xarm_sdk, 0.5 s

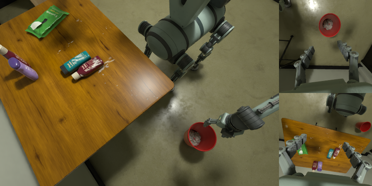R 410 -189 1033, 0 0 -100, 0 100 0, 116. L 395 549 559, 3 4 -100, -28 96 3, 81. Camera 694 383 1267, -20 -29 -94, -76 65 -5
right.set_servo_cartesian([410.1, -189.1, 1033.0, 180.0, 0.0, 180.0])
right.set_gripper_position(850)
left.set_servo_cartesian([394.9, 549.2, 558.6, 178.4, 2.5, -163.8])
left.set_gripper_position(590)

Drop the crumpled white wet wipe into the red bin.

finish()
